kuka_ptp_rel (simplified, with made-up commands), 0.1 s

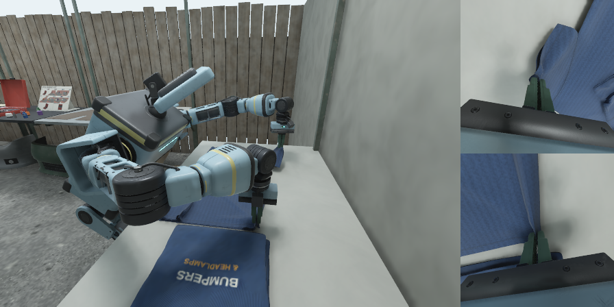R joints 137 40 -99 91 -82 88 -41, 577 -228 35, 1 -1 -100, 100 2 1, 4. L joints 139 30 -96 58 100 -97 -53, 665 272 101, 0 -1 -100, -99 -14 0, 3. Torso joints 265. Base. Camera 590 -751 481, -17 90 -39, 98 18 0

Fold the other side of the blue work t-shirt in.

R: PTP_REL {A1 0.97, A2 0.01, A3 -0.81, A4 0.17, A5 0.70, A6 -0.22, A7 0.01}
R: GRIP(0.0)
L: PTP_REL {A1 0.90, A2 1.10, A3 0.48, A4 2.11, A5 0.39, A6 -0.92, A7 0.71}
L: GRIP(0.0)
